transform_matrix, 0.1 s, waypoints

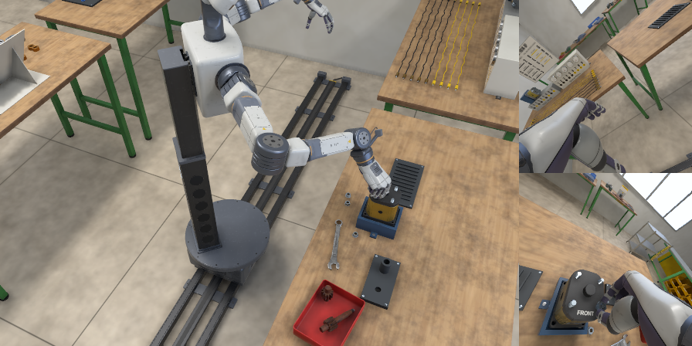R 432 -598 181, 0 1 -100, 43 -90 -1, 4, tips 16 34 124, 16 60 125, 7 45 63, -10 42 56, -22 42 51. L 646 425 217, 0 0 -100, -76 65 0, 96, tips 15 10 123, 21 -103 125, 4 -104 126, -13 -104 122, -29 -103 103. Base. Camera -217 -1457 1372, 19 66 -73, 95 -30 -3
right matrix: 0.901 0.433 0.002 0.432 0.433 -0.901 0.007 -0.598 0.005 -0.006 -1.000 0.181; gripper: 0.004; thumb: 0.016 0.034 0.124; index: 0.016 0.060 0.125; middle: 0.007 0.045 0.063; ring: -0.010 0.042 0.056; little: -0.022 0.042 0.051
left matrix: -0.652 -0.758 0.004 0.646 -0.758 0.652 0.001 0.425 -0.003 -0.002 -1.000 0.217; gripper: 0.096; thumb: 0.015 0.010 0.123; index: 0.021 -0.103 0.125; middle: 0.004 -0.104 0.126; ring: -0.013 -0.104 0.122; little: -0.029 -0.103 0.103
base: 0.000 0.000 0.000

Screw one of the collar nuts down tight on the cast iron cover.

right matrix: 0.994 -0.111 -0.003 0.431 -0.111 -0.994 0.003 -0.597 -0.003 -0.003 -1.000 0.181; gripper: 0.000; thumb: 0.016 0.045 0.120; index: 0.017 0.047 0.121; ring: -0.011 0.043 0.055; little: -0.021 0.041 0.052
left matrix: -0.652 -0.758 -0.008 0.645 -0.758 0.652 0.004 0.425 0.002 0.009 -1.000 0.217; index: 0.022 -0.103 0.126; middle: 0.004 -0.105 0.126; little: -0.028 -0.103 0.103
base: 0.000 0.000 0.001
